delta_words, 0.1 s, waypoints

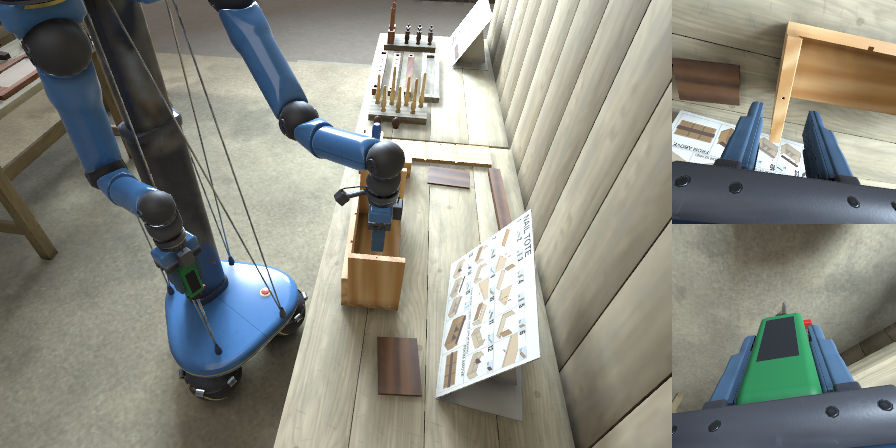R -364 834 666, 9 99 -9, 64 1 77, 46. L 94 727 703, 0 100 0, 13 0 99, 40. Base. Camera 993, 0 69 72, 100 1 0

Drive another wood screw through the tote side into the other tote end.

R up 2 tipaway 0 close 10 L right 0 tipnear 1 tipright 1 B500500501
